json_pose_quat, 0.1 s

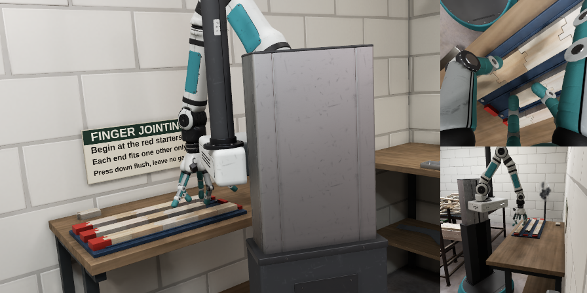R 322 209 78, 0 -1 -100, 91 41 -1, 60, tips 0 -38 147, 110 -36 132, 22 31 147, -23 31 147, -110 -35 132. Base. Camera -962 342 439, 98 -16 -15, -17 -98 -7
{"arm": {"position": [0.322, 0.209, 0.078], "rotation": [0.002, 0.544, 0.839, -0.007], "gripper": 0.060, "thumb": [0.000, -0.038, 0.147], "index": [0.110, -0.036, 0.132], "middle": [0.022, 0.031, 0.147], "ring": [-0.023, 0.031, 0.147], "little": [-0.110, -0.035, 0.132]}, "base": [0.000, 0.000, 0.000]}

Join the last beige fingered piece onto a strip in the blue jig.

{"arm": {"position": [0.323, 0.209, 0.078], "index": [0.113, -0.036, 0.129], "little": [-0.112, -0.036, 0.129]}, "base": [-0.015, 0.035, 0.000]}
